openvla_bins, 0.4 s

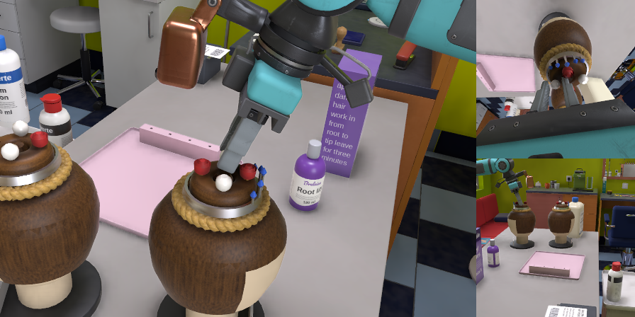R -9 -7 530, -42 75 51, -5 54 -84, 25. Camera 549, 8 -84 -54

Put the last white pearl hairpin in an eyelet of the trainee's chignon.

129 125 126 128 128 128 59
